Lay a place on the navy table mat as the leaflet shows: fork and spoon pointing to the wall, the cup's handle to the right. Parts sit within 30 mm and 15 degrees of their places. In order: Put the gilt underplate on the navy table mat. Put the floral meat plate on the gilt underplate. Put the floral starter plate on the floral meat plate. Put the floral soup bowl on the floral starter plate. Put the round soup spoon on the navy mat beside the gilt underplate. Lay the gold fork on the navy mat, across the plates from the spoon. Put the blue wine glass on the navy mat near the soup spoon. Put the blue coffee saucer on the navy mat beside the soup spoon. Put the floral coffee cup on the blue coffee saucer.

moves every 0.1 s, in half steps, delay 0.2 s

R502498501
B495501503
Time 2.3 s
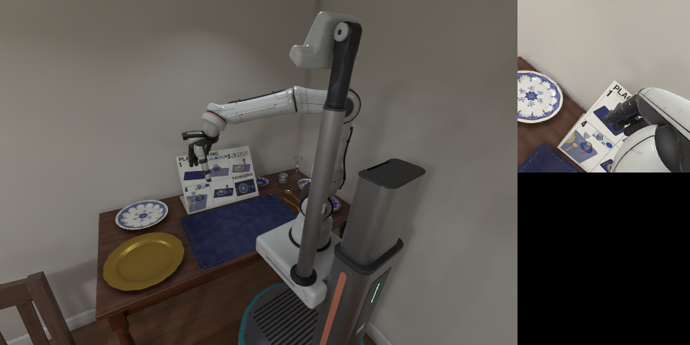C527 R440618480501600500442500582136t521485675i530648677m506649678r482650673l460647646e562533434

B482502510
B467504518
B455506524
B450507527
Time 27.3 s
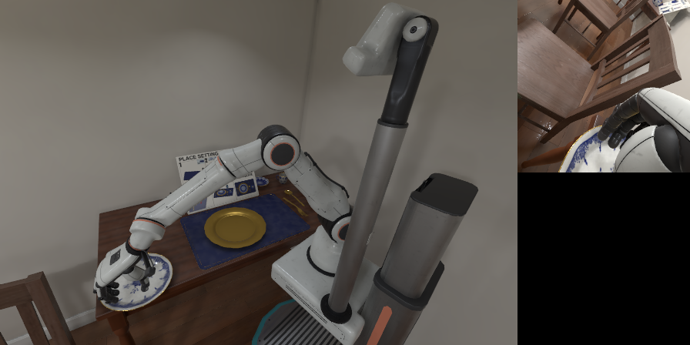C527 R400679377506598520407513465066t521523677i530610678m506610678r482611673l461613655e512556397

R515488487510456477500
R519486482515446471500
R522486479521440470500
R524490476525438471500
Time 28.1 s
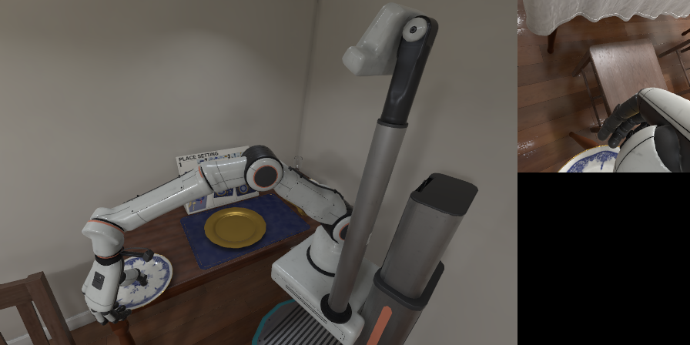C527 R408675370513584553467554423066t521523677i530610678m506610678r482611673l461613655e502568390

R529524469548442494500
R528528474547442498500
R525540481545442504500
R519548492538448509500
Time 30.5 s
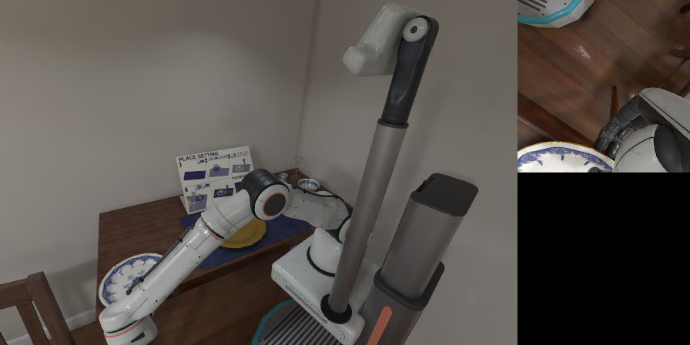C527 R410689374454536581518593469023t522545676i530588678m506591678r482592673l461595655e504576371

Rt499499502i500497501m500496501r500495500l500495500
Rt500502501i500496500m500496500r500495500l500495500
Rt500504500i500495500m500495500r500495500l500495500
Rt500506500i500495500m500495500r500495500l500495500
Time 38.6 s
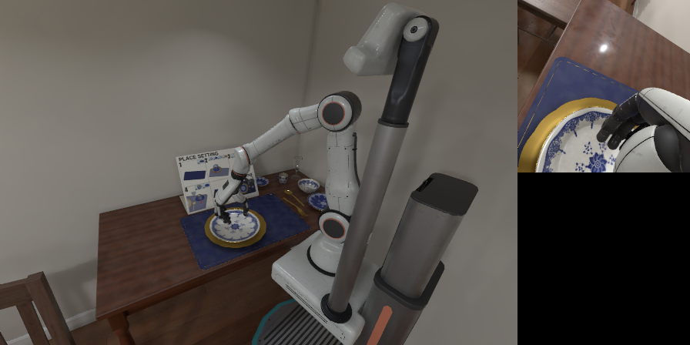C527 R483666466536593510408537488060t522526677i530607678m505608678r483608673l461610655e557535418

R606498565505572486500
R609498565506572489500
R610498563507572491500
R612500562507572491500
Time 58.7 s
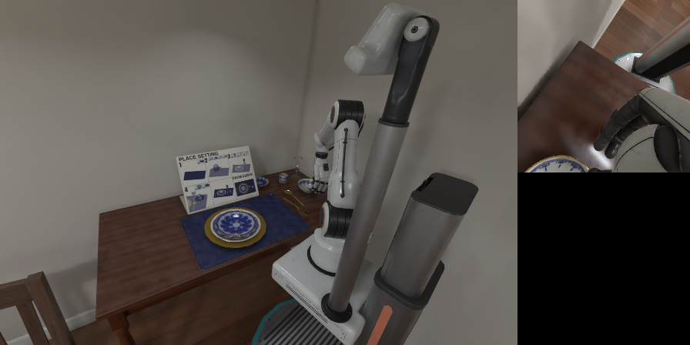C527 R591670547481587545533549419026t521543677i530590678m506590678r483591673l461594655e576547454

R498498499
hold
hold
hold
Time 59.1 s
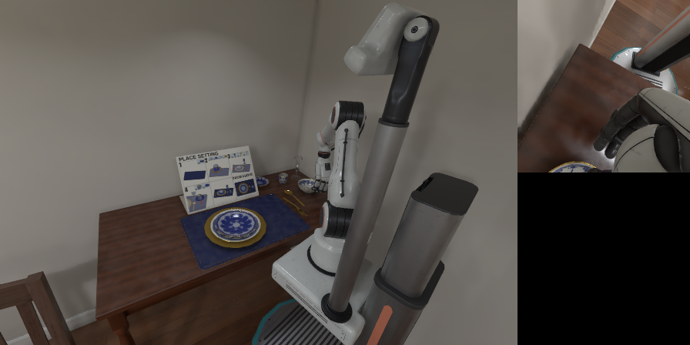C527 R594670549484587547529550418026t521543677i530590678m506590678r483591673l461594655e577547455

R498498499
R497498498
hold
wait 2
R503500500500492500500
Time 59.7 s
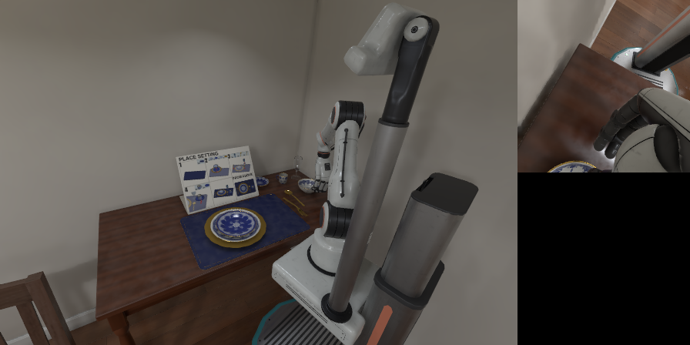C527 R593670549484587547529550418026t521543677i530590678m506590678r483591673l461594655e577547455

R506504502500482500500
R507518508500478500500
R502530514500478500500
R494542521502486501500
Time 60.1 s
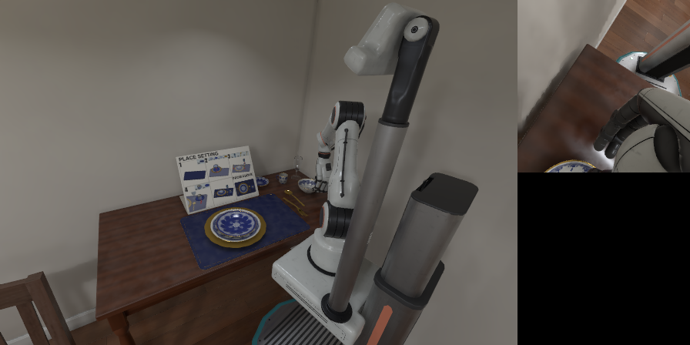C527 R594671549479587545536550421026t521543677i530590678m506590678r483591673l461594655e577547455

R487546523
R488534516
R492516507
R497504500
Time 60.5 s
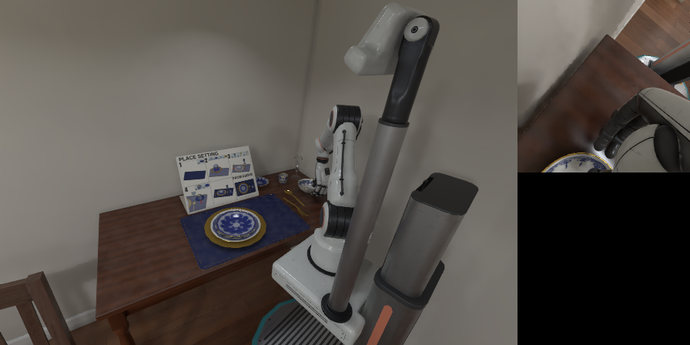C527 R592681554475587543543550425026t521543677i530590678m506590678r483591673l461594655e578552462

hold
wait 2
Rt500503500i500496500m500497500r500497500l500496500
Rt500506500i500494500m500495500r500495500l500494500
Ri500494500m500495500r500494500l500494500
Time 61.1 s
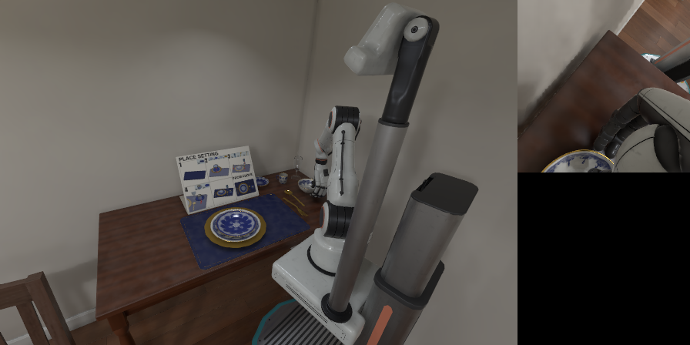C527 R592682555475586544542550425026t521543677i530590678m506590678r483591673l461594656e578553463

Rt500505500i500494500m500494500r500494500l500494500
Rt500505500i500494500m500494500r500494500l500494500
Rt500505500i500494500m500494500r500494500l500494500
Rt500505500i500493500m500494500r500494500l500493499
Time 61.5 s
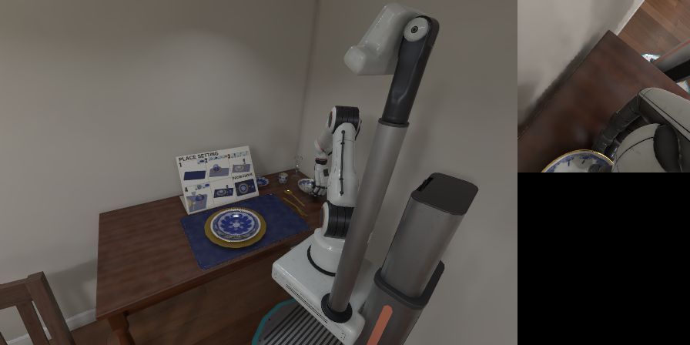C527 R592682555475586544542550425012t522549677i530582679m506583678r483583673l460585656e578553463

Rt500505500i500499500m500494500r500494500
Rt500505500i500500499m500495500
Rt500506498i500494498m500498499r500494500l501495500
Rt501517493i499487496m501495496
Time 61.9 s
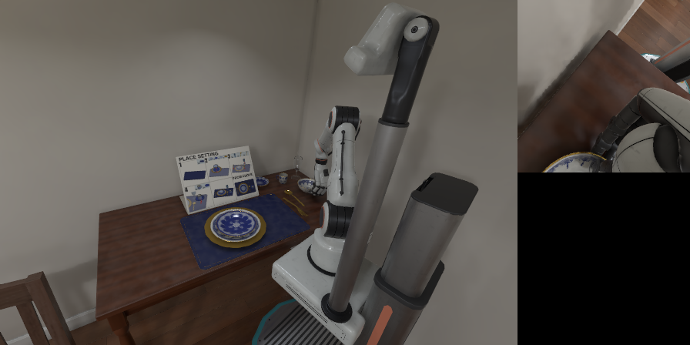C527 R592682555475586544542550425001t522554677i530577679m506577679r482575673l460578655e578553463

Rt503527488i499483494m501492495
Rt503530487i498483493
Ri498483493m500492496
R498490499
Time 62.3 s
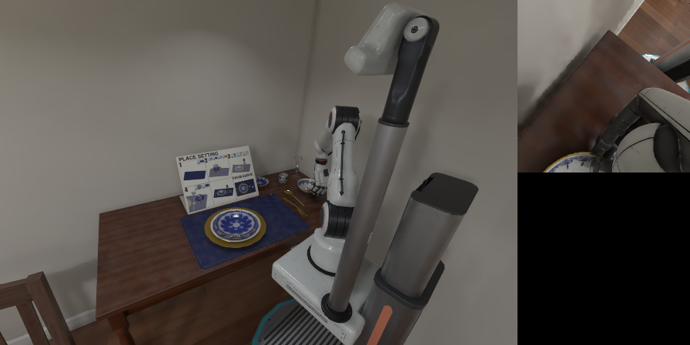C527 R592682555475586544542550425000t522556676i531575678m506576678r482570673l461573655e578553463

R497480498500498500500i499482493
R489460489500494500500
R474446478500488500500
R451440459502478501500
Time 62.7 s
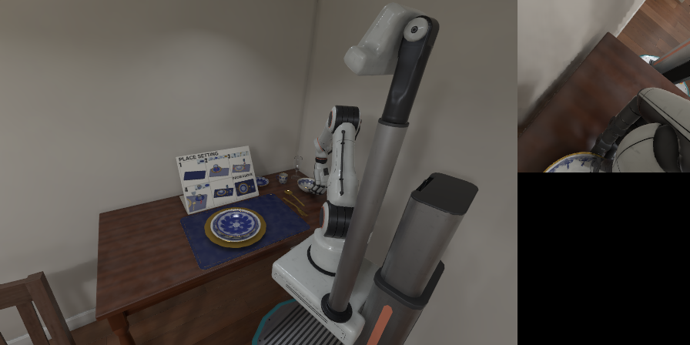C527 R591680554475587543543550425000t522556676i530575678m505576678r482570673l461573655e578553463

R432446444502470501500
R419458435500464500500
R412470431500462500500
R408478429500460500500
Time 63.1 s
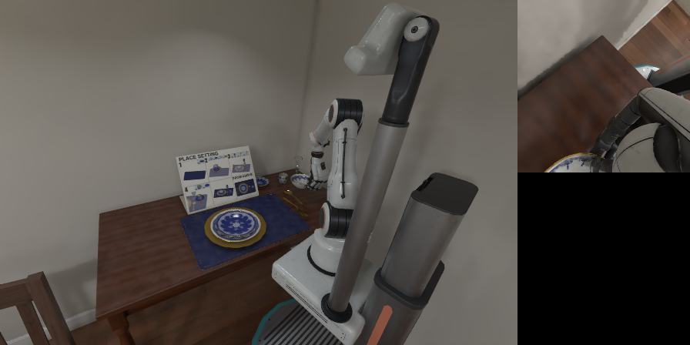C527 R579668545467586538556550434000t522556676i531574678m505576678r483570673l461573655e573545451

R408482429499458502500
R408486429499458502500
R408490429500458503500
R406492429499458504500
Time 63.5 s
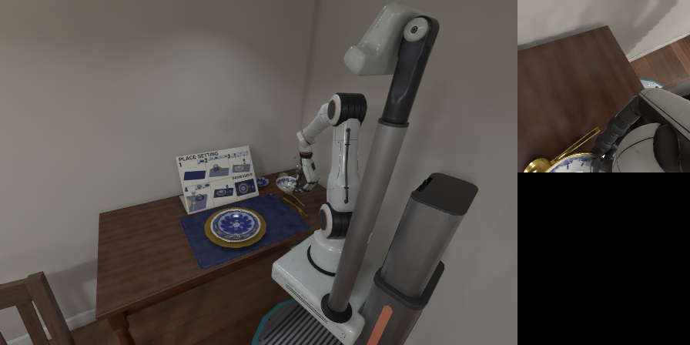C527 R558664529458587527574550455000t522556676i531574678m505576678r483570673l461573655e568538437

R407494430498460503500
R407496430499458502500
R406500429500458503500
R406502429499458504500
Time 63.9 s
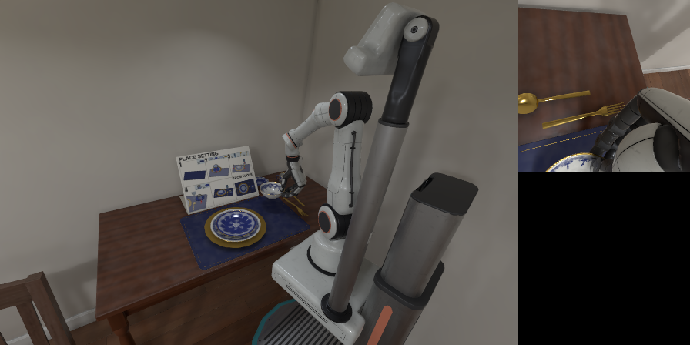C527 R537662514452587512584550480000t522556676i531574678m505576678r483570673l461573655e565535425

R406504429498458503500
R406506432498458503500
R404512431498458503500
R409522434499460504500
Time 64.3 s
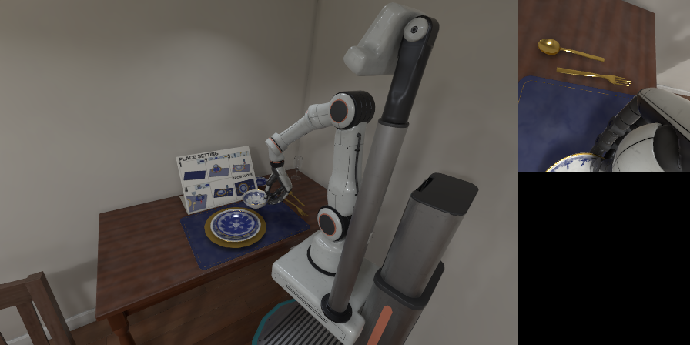C527 R515663498451587496586550508000t522556676i531574678m505576678r483570673l461573655e564534419

R417532438498464506500
R437542454496474505500
R462546473498484503500
R483540489499492504500
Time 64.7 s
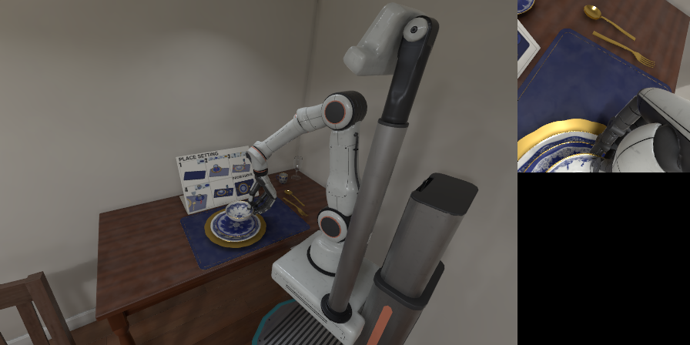C527 R496669483453586482580550532000t522556676i531574678m505576678r483570673l461573655e559535420

R497530498
R502516501
R502508501t504529488i497482492
hold
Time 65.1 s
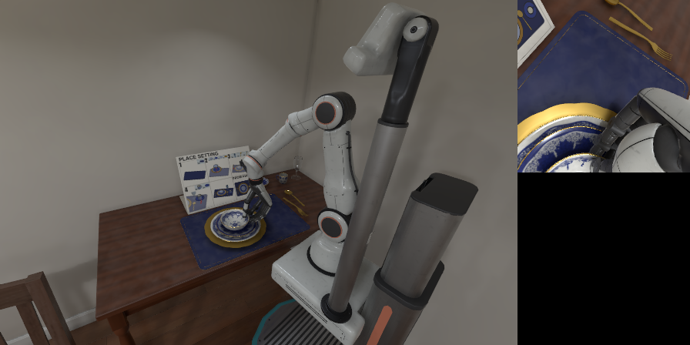C527 R492678481454586479578551536000t522556676i531574678m505576678r483570673l461573655e554536424

hold
hold
Rt503515495i500491497m500496498
Rt501500500i501500500m500499500
Rt500499500i500501500m500501500r500501500l500501500
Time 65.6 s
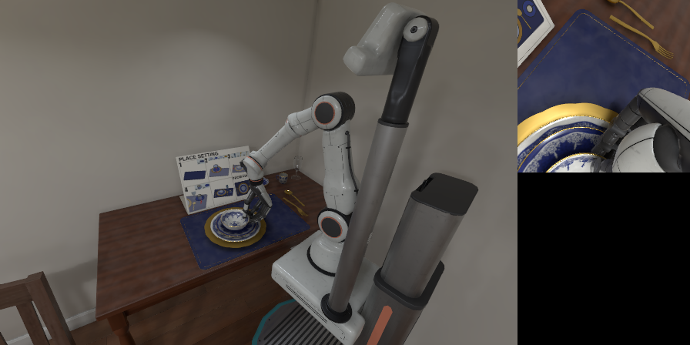C527 R492678481453586479578552536000t521556676i528574678m505576678r483570673l461573655e553536424

Rt500499500i500502500m500502500r500502500l500502500
Rt500499500i499502500m500503500r500503500l500503500
Rt500499499i500503500m500503500r500504500l500504500
Rt500495499i500507500m500505500r500510500l500508500
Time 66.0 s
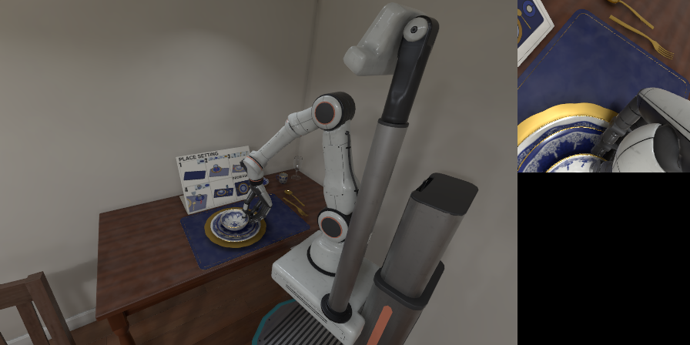C527 R492678481453586479578552535002t521553677i528576678m505577678r483571673l461574655e553536424

Rt501495500i501506500r500509500l500508500
Rt501497501i501504500m500505501r500508500l500508500
Rt500501500m501505501
Rt500502500i501500500
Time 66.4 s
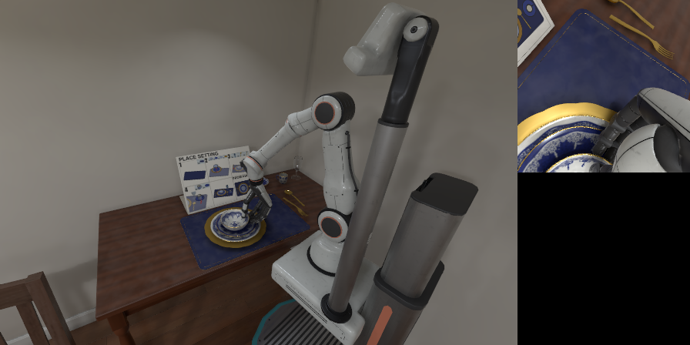C527 R492678481453586479578552535011t521549676i528582678m505580677r483580673l461582655e553536424

Rm500505502
Rm500505502
Rm500505502
R503502500m500505502
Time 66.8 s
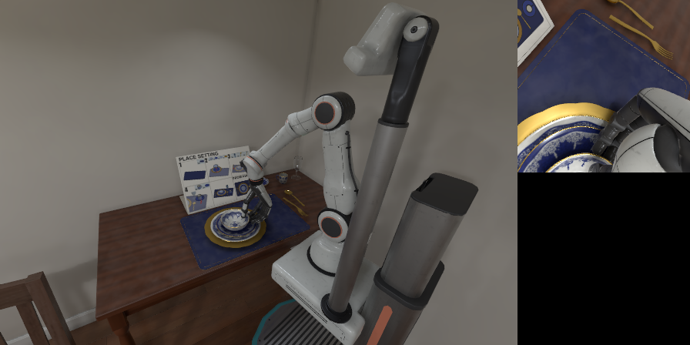C527 R492678481453586479578552535011t521550676i530583678m506582677r483584673l461587655e553536424

R504496501
R510488503m499506502
R515474507
R520456510m500499500
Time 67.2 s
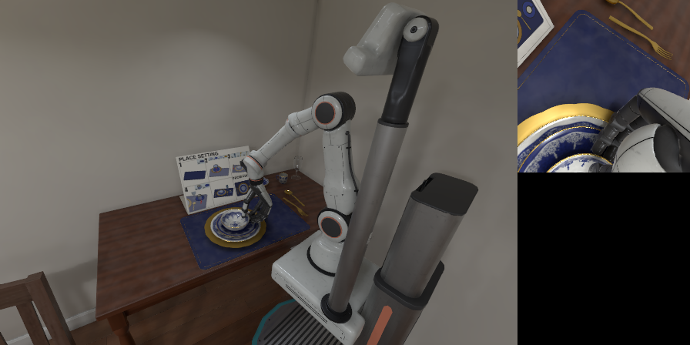C527 R493677481453586479578551535013t521550677i530583678m506585678r483584673l461587655e554536424

R519452508m500496499
R514462505
R506480502m500498499
hold
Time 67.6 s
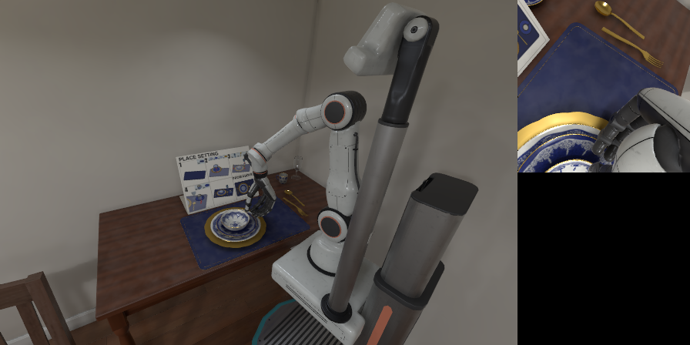C527 R497669483453585479578552535013t521550677i530583678m506584679r483584673l461587655e559535420

R500498500
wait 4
R503500500
R504500501
hold
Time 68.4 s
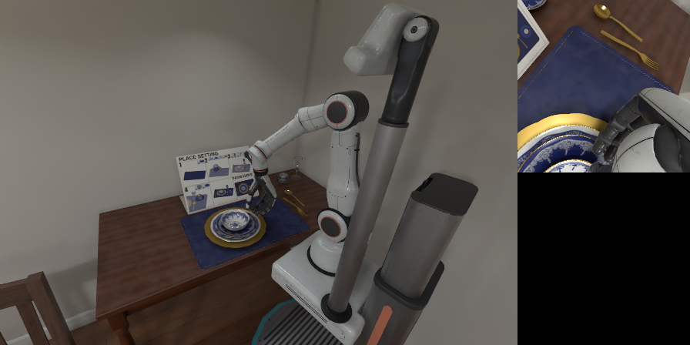C527 R497667483453586479578552535012t521550677i530583678m506583678r483584673l461587655e560534419

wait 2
Rt500498501i500503501m500499499
Rt499485503i499519504m501490492r500494496l500499500
Rt499463503i496542503m502476465r502476476l505485491
Rt500448500i494552498m503478442r504468446l510468468
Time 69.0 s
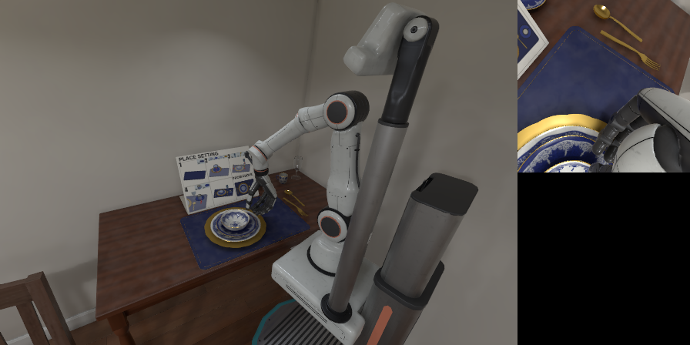C527 R497667483453586479578552535013t521549677i530584679m506583678r483584673l461587655e560534419

Rt501457497i493542494m502493445r504485438l508472446
Rt501471495i496523495m501502470r501499453l504487448
Rr499503482l500500470
Rm500501496r500498495l500502486
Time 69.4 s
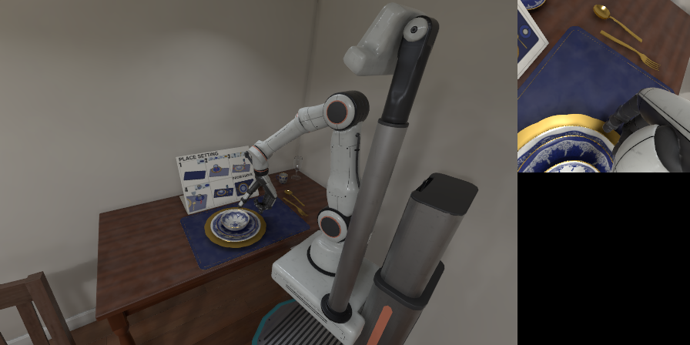C527 R497667483453586479578552535080t521498679i524640679m509558618r487553617l470554619e560534419

Rr500500497
R506496505501500498500t500509501i499494501r500502495l500501496
R513488515501500496500t500511501i499489501
R530480533503498492500t500512501i500489501
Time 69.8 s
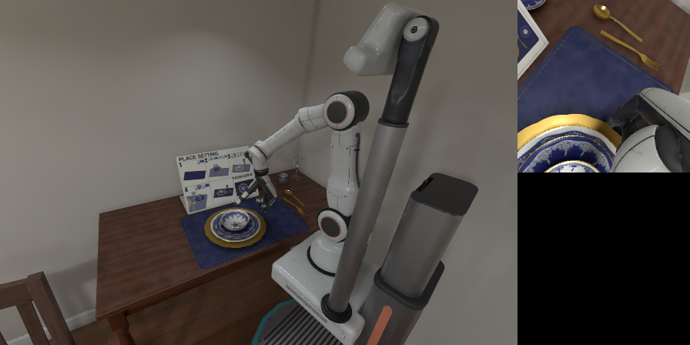C527 R497667483453586479578552535098t521485675i522647677m509562606r486555597l470555586e560534419

R550476557506496489500t500512500i500492499
R564480570507496485500t500512500i500491499
R576486582509498482500t500511500i500490500
R579494587510498480500t500512500i500489500
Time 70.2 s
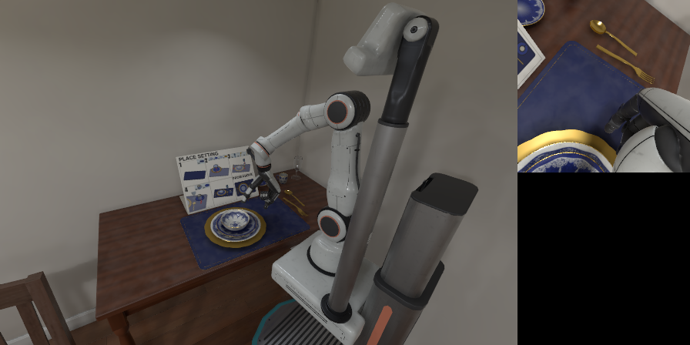C527 R504664490458588480580547538076t521500677i521632679m509562606r486557594l470555584e561534419

R578500589512496479500t500511500i500488500
R578506589513496480500t500509499i500489497
R579510587513496480500t500508495i500488488
R579516587514498478500t500509487i502488479
